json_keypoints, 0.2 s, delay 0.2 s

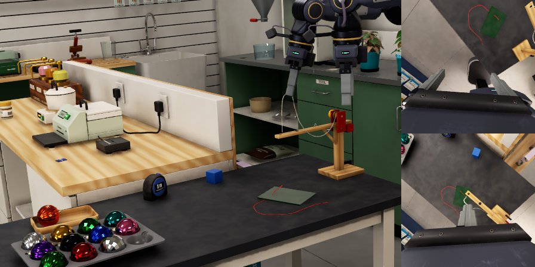R 595 72 279, 23 11 -97, 0 -99 -11, 0. L 429 272 303, 0 0 -100, 0 -100 0, 110. Camera 342 1729 575, 29 -93 -23, -96 -28 -7
{"right": {"points": [567.3, 58.4, 395.2, 595.1, 81.5, 280.4, 595.1, 61.6, 278.1]}, "left": {"points": [429.5, 272.0, 422.9, 429.3, 206.8, 303.0, 429.3, 336.8, 302.8]}}

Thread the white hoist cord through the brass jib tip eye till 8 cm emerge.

{"right": {"points": [574.6, 49.7, 393.2, 602.5, 72.8, 278.4, 602.5, 52.8, 276.1]}, "left": {"points": [429.3, 271.9, 422.9, 429.2, 206.9, 303.0, 429.2, 336.9, 302.9]}}
